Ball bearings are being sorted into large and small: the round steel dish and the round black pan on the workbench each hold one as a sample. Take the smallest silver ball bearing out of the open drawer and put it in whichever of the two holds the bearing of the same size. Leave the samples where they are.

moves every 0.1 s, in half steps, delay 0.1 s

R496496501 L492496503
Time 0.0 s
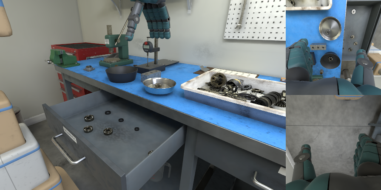C523 R421547229500600500568500574156t500404681i543593684m514593684r486593684l457593684e354487279 L503508425499600501433500426156t500597680i543407683m514407683r486407683l457407683e448437487

hold
L494500502500502500500
L493506498499508498500
L491514493497512499500
L491522486497516499500
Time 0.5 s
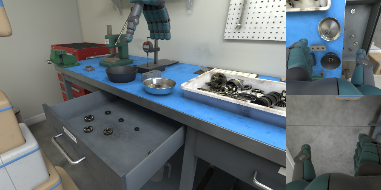C523 R421547229500600500568500574156t500404681i543593684m514593684r486593684l457593684e354487279 L503510424499600500429499429156t500597680i543407683m514407683r486407683l457407683e448441487

L490530478497520499500
L490536470496524499500
L487540462496526499500
L486540454495528498500
L483540445495530498500
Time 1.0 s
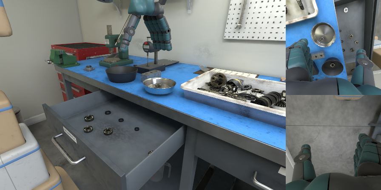C523 R421547229500600500568500574156t500404681i543593684m514593684r486593684l457593684e354487279 L501521415499600496415497447156t500597680i543407683m514407683r486407683l457407683e449462482

L480540437495532498500
L478538429494532496500
L476534424494532496500
L473528423494532496500
L471522423494530496500
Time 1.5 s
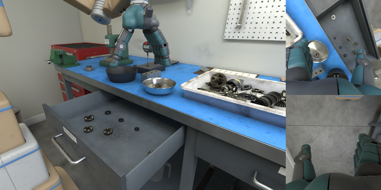C523 R421547229500600500568500574156t500404681i543593684m514593684r486593684l457593684e354487279 L496531397500600492404498473156t500597680i543407683m514407683r486407683l457407683e448482469

L472516425496526495500
L471512430496524495500
L471506434495522498500
L472502444495520498500
L478500455497516497500
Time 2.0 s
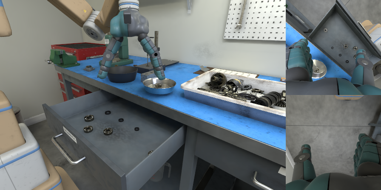C523 R421547229500600500568500574156t500404681i543593684m514593684r486593684l457593684e354488279 L489536378500599487400500496156t500597680i543407683m514407683r486407683l457407683e445499451

L483500468497510499500
L488498477498506501500
L492496490
hold
L496496501499500498500
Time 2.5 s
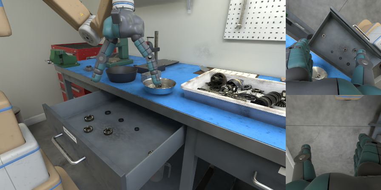C523 R421547229500600500568500574156t500404681i543593684m514593684r486593684l457593684e354488279 L487536371500599486400501504156t500597680i543407683m514407683r486407683l457407683e443504442

hold
hold
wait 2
L496494501
L494492502
hold
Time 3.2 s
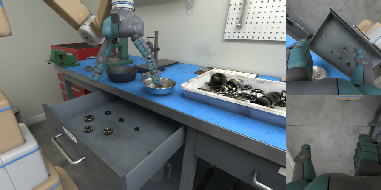C523 R421547229500600500568500574156t500404681i543593684m514593684r486593684l457593684e354488279 L486536371501599486400501504156t500597680i543407683m514407683r486407683l457407683e442504442

hold
hold
R494500502 L498498501
R494510502e509500497 L498508501e504514486
R496524501e509516497 L496524501e504530486
R496540501e509530497 L496540501e502544487
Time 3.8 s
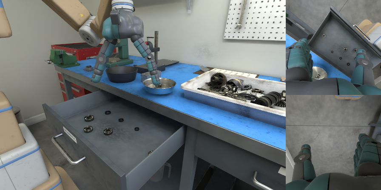C523 R421549229500600500568500574156t500404681i543593684m514593684r486593684l457593684e354488279 L486538371501599486400501504156t500597680i543407683m514407683r486407683l457407683e443505443

R496550501e510534499 L497550499e499550485
R496550501e510532499 L497550499e497548486
R496544501e509530497 L496544501e500546487
R496538501e509532497 L496538501e502544489
R494536502e509532497 L496536501e504542488
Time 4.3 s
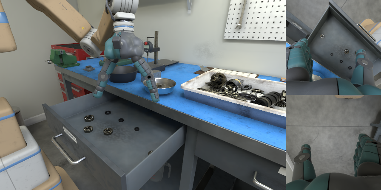C523 R421563229500600500568500574156t500404681i543593684m514593684r486593684l457593684e354503279 L486553371501599486400501504156t500597680i543407683m514407683r486407683l457407683e442520442

R494538502e509530497 L498536501e504542488
R496536501e509530497 L498536501e504540488
R496528501e509528495 L498526501e509538489
Re509516495 L498510501e511524490
hold
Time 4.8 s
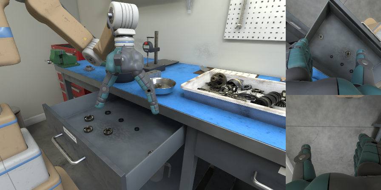C523 R421572229500600500568500574156t500404681i543593684m514593684r486593684l457593684e354514279 L486561371501599486400501504156t500597680i543407683m514407683r486407683l457407683e443529443

hold
R496498501
hold
Lt500498500i500502500m500502500r500502500l500502500
L496506499499502498500t500496502i500502501m500502501r500502501l500502501
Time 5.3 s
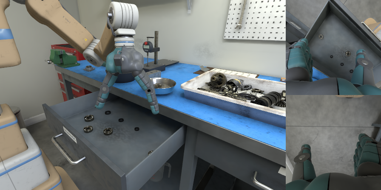C523 R421572229500600500568500574156t500404681i543593684m514593684r486593684l457593684e354513279 L486561371501599486400501504156t500596680i543407684m514407684r486407684l457407684e443529443

L495516498499504496500t500499500i500501500m500501500r500501500l500501500
L495544498501502497500t500498501i500501500m500501500r500501500l500501500
L497572499508500499500t500490504i500504501m500504501r500504501l500504501
L497592499513498502500t500498500i500503500m500503500r500503500l500503500
L497596499513498502500t500496502i500501501m500501501r500501501l500501501
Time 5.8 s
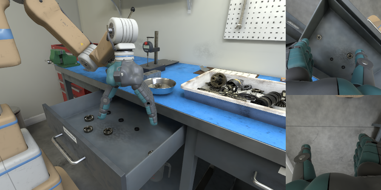C523 R421572229500600500568500574156t500404681i543593684m514593684r486593684l457593684e354513279 L486573371501599489400502506155t500591682i543410684m514410684r486410684l457410684e438534440

L498590501513498500500t500504497i500499499m500499499r500499499l500499499
L498578501513498500500t500500498i500503499m500503499r500503499l500503499
L496556501510498499500i500503499m500503499r500503499l500503499
L496532499t500499500i500501500m500501500r500501500l500501500
L498514501502500499500t500487504i500505502m500505502r500505502l500505502
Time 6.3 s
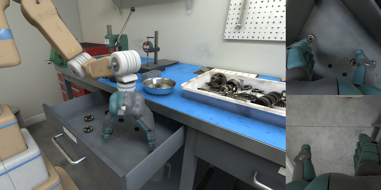C523 R421572229500600500568500574156t500404681i543593684m514593684r486593684l457593684e354513279 L486595371500600500400500504151t500590681i543413684m514413684r486413684l457413684e428542429

L498502501t500500499i500501500m500501500r500501500l500501500
Lt500493502i500504501m500504501r500504501l500504501
Lt500488503i500505501m500505501r500505501l500505501
Lt500504498i500498499m500498499r500498499l500498499
L498500501
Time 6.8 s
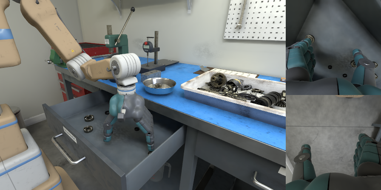C523 R421572229500600500568500574156t500404681i543593684m514593684r486593684l457593684e354513279 L486596371499600500400499504137t500581684i543418685m514418685r486418685l457418685e428542429

L497502499
L497506499
L497506499
L497506499
L497506499
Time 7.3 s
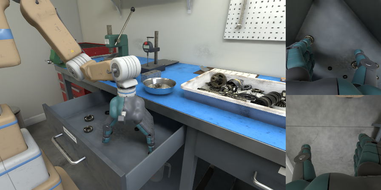C523 R421572229500600500568500574156t500404681i543593684m514593684r486593684l457593684e354513279 L486598371499600500400499504149t500589681i543414684m514414684r486414684l457414684e427542428

L498506501
L498508501
L498508501
L498506501
L496496501
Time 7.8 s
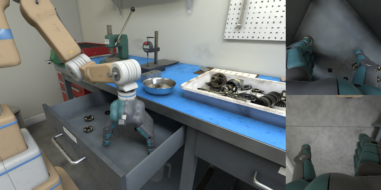C523 R421572229500600500568500574156t500404681i543593684m514593684r486593684l457593684e354513279 L486600370500600500400500504149t500589681i543414683m514414683r486414683l457414683e427543428

hold
hold
L500496500
hold
hold
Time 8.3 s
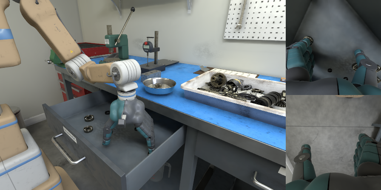C523 R421572229500600500568500574156t500404681i543593684m514593684r486593684l457593684e354513279 L486600371500600500400500504149t500589681i543414683m514414683r486414683l457414683e427543428

L498500501
L496504501499500498500
L492504503
L488502508
L479500518
L469500528
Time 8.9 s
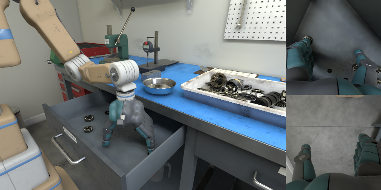C523 R421572229500600500568500574156t500404681i543593684m514593684r486593684l457593684e354513279 L485601371501600499400501504150t500589681i543413683m514413683r486413683l457413683e424544430

L465500533
L467500533
L467500533
L466500531
L471500527
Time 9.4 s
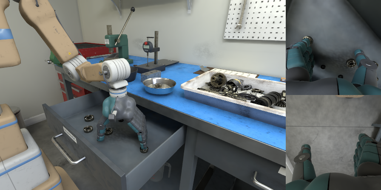C523 R421572229500600500568500574156t500404681i543593684m514593684r486593684l457593684e354513279 L478601378502600499400502504150t500589681i543413683m514413683r486413683l457413683e419546437

L476500521i500501501
L484500514
L488498508
L493488505
L497478503t500498499i500504500m500503500r500503500l500503500
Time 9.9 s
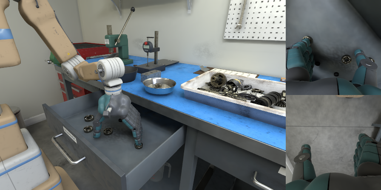C523 R421572229500600500568500574156t500404681i543593684m514593684r486593684l457593684e354513279 L473601383501600499400501504150t500589681i543413683m514413683r486413683l457413683e415546442

L509476495t500492500i500509500m500509500r500509500l500509500
L518484490t500488500i500512500m500512500r500512500l500512500
L524490485t500488500i500512500m500512500r500512500l500512500
L529492481t500489500i500512500m500512500r500512500l500512500
L529492481t500489500i500512500m500512500r500512500l500512500
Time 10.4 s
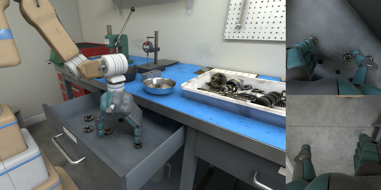C523 R421572229500600500568500574156t500404681i543593684m514593684r486593684l457593684e354513279 L477597381500600500400500504125t500578681i543427684m514427684r486427684l457427684e421544439

L530494483t500489500i500512500m500512500r500512500l500512500
L530494483t500489500i500512500m500512500r500512500l500512500
L530494483t500489500i500512500m500512500r500512500l500512500
L532496483t500489500i500512500m500512500r500512500l500512500
L530496483t500489500i500512500m500512500r500512500l500512500
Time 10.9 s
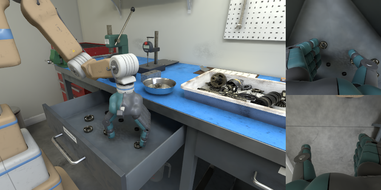C523 R421572229500600500568500574156t500404681i543593684m514593684r486593684l457593684e354513279 L485597376500600500400500504096t500565681i543443684m514443684r486443684l457443684e427542434

L528496484t500489500i500512500m500512500r500512500l500512500
L526494484t500489500i500512500m500512500r500512500l500512500
L519496487t500489500i500505500m500505500r500505500l500505500
L512496492t500489500i500505500m500505500r500505500l500505500
Lt500498500i500501500m500501500r500501500l500501500
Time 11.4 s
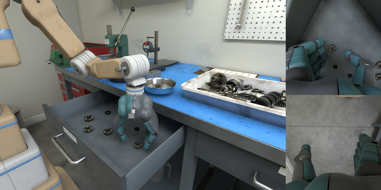C523 R421572229500600500568500574156t500404681i543593684m514593684r486593684l457593684e354513279 L493597372500600500400500504066t500551681i543459684m514459684r486459684l457459684e433539429

Lt500494498i500505499m500505499r500505499l500505499
Lt500498500i500502500m500502500r500502500l500502500
Lt500495500
Lt500498500
R496496501 L497498499t500490498i500504499m500504499r500504499l500504499
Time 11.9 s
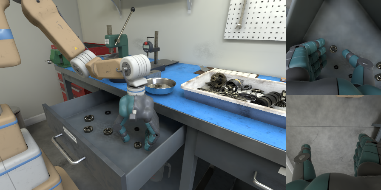C523 R421572229500600500568500574156t500404681i543593684m514593684r486593684l457593684e354513279 L494597372500600500400500504056t500544680i543462684m514462684r486462684l457462684e433539428

L497502499t500497500i500503500m500503500r500503500l500503500
L496506501t500495500i500505500m500505500r500505500l500505500
L496510501t500496500
L496510501t500496500i500505500m500505500r500505500l500505500
L497506499t500496500
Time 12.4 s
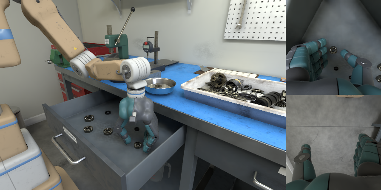C523 R421572229500600500568500574156t500404681i543593684m514593684r486593684l457593684e354513279 L494600372500600500400500504043t500538680i543468683m514468683r486468683l457468683e432540428

L497502499t500496500
Lt500499500i500499500m500499500r500499500l500499500
L496496501t500495499i500502500m500502500r500502500l500502500
Lt500498500i500503500m500503500r500503500l500503500
Lt500496500i500505500m500505500r500505500l500505500
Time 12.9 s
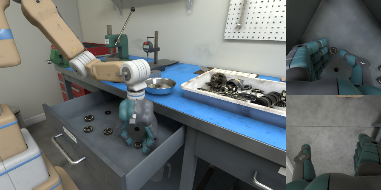C523 R421572229500600500568500574156t500404681i543593684m514593684r486593684l457593684e354513279 L494601372500600500400500504037t500534680i543471683m514471683r486471683l457471683e432540428

Lt500496501i500505500m500505500r500505500l500505500
Li500505500m500505500r500505500l500505500
Lt500496500i500505500m500505500r500505500l500505500
Lt500495500i500504500m500504500r500504500l500504500
Lt500495500i500504500m500504500r500504500l500504500
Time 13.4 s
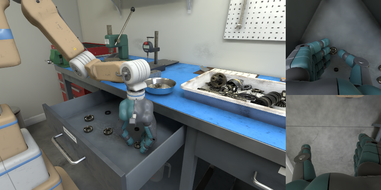C523 R421572229500600500568500574156t500404681i543593684m514593684r486593684l457593684e354513279 L494601372500600500400500504024t500529680i543479683m514479683r486479683l457479683e432540428

Lt500495500i500504500m500504500r500504500l500504500
Lt500495500i500504500m500504500r500504500l500504500
Lt500495500i500504500m500504500r500504500l500504500
Lt500495500i500504500m500504500r500504500l500504500
Lt500501500i500504500m500504500r500504500l500504500
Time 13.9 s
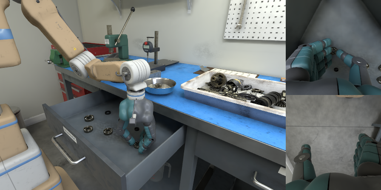C523 R421572229500600500568500574156t500404681i543593684m514593684r486593684l457593684e354513279 L494601372500600500400500504014t500523680i543484683m514484683r486484683l457484683e432540428

Lt500501500i500505500m500505500r500505500l500505500
Li500505500m500505500r500505500l500505500
Li500505500m500505500r500505500l500505500
Lt500499500i500502500m500502500r500502500l500502500
Lt500488496i500504498m500504498r500504498l500504498
Lt500477490i500508496m500508496r500508496l500508496
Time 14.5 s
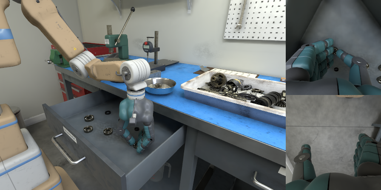C523 R421572229500600500568500574156t500404681i543593684m514593684r486593684l457593684e354513279 L494600372500600500400500504008t500524680i543490683m514490683r486490683l457490683e432540428

Lt500472487i500510495m500510495r500510495l500510495
Lt500476489
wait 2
L496492499500496500500
L492484496498492501500
L491470493496488501500
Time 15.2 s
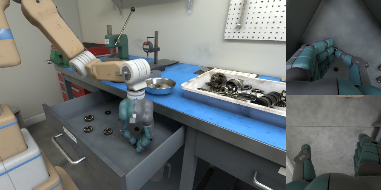C523 R421572229500600500568500574156t500404681i543593684m514593684r486593684l457593684e354513279 L494600372500600500400500502003t500520679i543491683m514491683r486491683l457491683e432540428

L489458493494482502500
L487442492493476505500
L485432494491470505500
L489426498491468503500
L491424503492466503500
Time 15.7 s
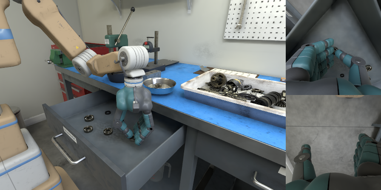C523 R421572229500600500568500574156t500404681i543593684m514593684r486593684l457593684e354513279 L491588370498600494401497484003t500520679i543491683m514491683r486491683l457491683e435538431

L497422510492466503500
L501418516492466503500
L508418523492466503500
L512420530494466500500
L516426539498466501500
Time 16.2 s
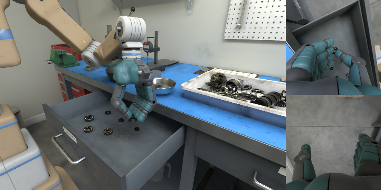C523 R421572229500600500568500574156t500404681i543593684m514593684r486593684l457593684e354513279 L491568372500599486411494454003t500520679i543491683m514491683r486491683l457491683e442530442

L520430544501464502500
L523438549502464506500
L528446556505466507500
L530454562507468508500
L531460565509468507500
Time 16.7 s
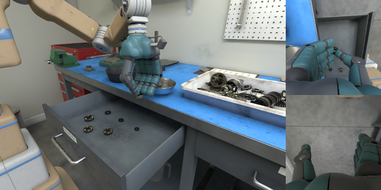C523 R421572229500600500568500574156t500404681i543593684m514593684r486593684l457593684e354513279 L499550386502599489433493426003t500520679i543491683m514491683r486491683l457491683e453510459

L531470565509466507500
L532478563508466506500
L532490561508466504500
L530498557509466501500
L528504552509468501500
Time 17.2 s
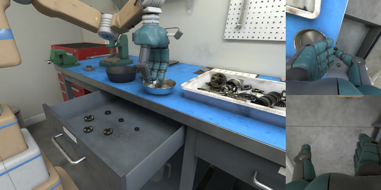C523 R421572229500600500568500574156t500404681i543593684m514593684r486593684l457593684e354513279 L507545401498600495458495410003t500520679i543491683m514491683r486491683l457491683e455500465

L527508546506468500500
L521510535505472496500
L514510527503478497500
L508506518503486497500
L504502511501492497500
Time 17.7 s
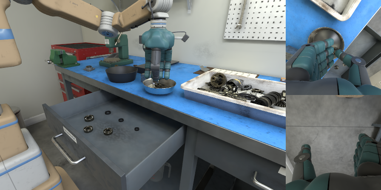C523 R421572229500600500568500574156t500404681i543593684m514593684r486593684l457593684e354513279 L514548413499600500484500401003t500520679i543491683m514491683r486491683l457491683e455498468

L499500504
hold
hold
hold
L498498501
L498502501
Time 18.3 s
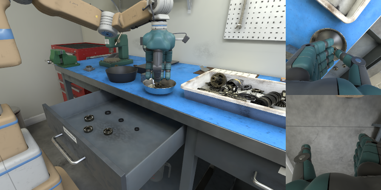C523 R421572229500600500568500574156t500404681i543593684m514593684r486593684l457593684e354513279 L515549414500600500487500401003t500520679i543491683m514491683r486491683l457491683e454498469

L497504499
L496506499
L496506499
L497506499
L497506499
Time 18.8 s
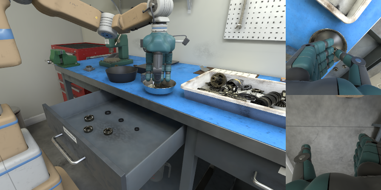C523 R421572229500600500568500574156t500404681i543593684m514593684r486593684l457593684e354513279 L515552414500600500487500401003t500520679i543491683m514491683r486491683l457491683e454500468

L498506501
L496506501
L496506501
L496506499
L497508499
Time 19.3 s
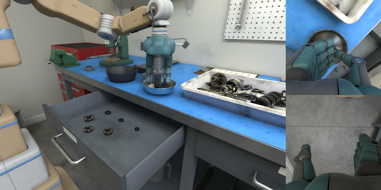C523 R421572229500600500568500574156t500404681i543593684m514593684r486593684l457593684e354513279 L516555414500600500487500401003t500520679i543491683m514491683r486491683l457491683e453502467

L498506501
L498506501
L496506501
L496506501
L496506501
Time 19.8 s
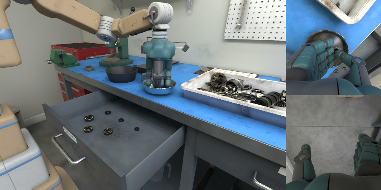C523 R421572229500600500568500574156t500404681i543593684m514593684r486593684l457593684e354513279 L516558413500600500487500401003t500520679i543491683m514491683r486491683l457491683e453504466

L496506499
L496496499
hold
L498496501
hold
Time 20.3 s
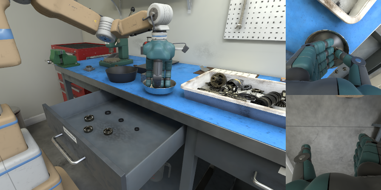C523 R421572229500600500568500574156t500404681i543593684m514593684r486593684l457593684e354513279 L516558413500600500487500401003t500520679i543491683m514491683r486491683l457491683e453504466

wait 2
Lt500477489i500509496m500509496r500509496l500509496
Lt500486494i500501498m500502498r500502498l500501498
Lt500499499i500492500m500492500r500492500l500492500
Lt500506502i500487501m500490501r500490501l500487501
Lt500509502m500488501r500488501
Lt500507502m500493501r500493501
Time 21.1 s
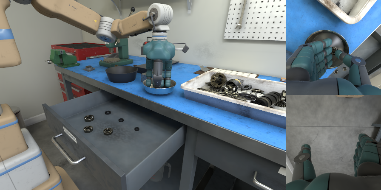C523 R421572229500600500568500574156t500404681i543593684m514593684r486593684l457593684e354513279 L516558413500600500487500401011t500520679i543483683m514483683r486483683l457483683e453504466

Lt500505501
Lt500502501
L496492499
L496482499
L493468498
L489448493497498499500
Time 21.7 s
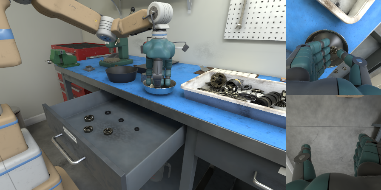C523 R421572229500600500568500574156t500404681i543593684m514593684r486593684l457593684e354513279 L515556413500600500487500401022t500526681i543478684m514478684r486478684l457478684e453503466

L483432487497498497500t500504500i500496500m500496500r500496500l500496500
L473420478497500497500
L467422473496500499500
L467430471496500499500t500507500i500493500m500493500r500493500l500493500
L470444474t500503500i500497500m500497500r500497500l500497500
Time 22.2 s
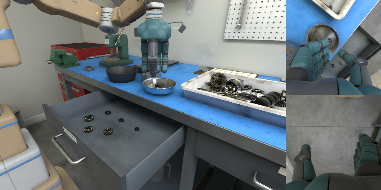C523 R421572229500600500568500574156t500404681i543593684m514593684r486593684l457593684e354513279 L509537407502600497488497401031t500530681i543473684m514473684r486473684l457473684e456492470

L476464481497500499500t500508500i500493500m500493500r500493500l500493500
L486480490t500509500i500492500m500492500r500492500l500492500
L490490497
hold
hold
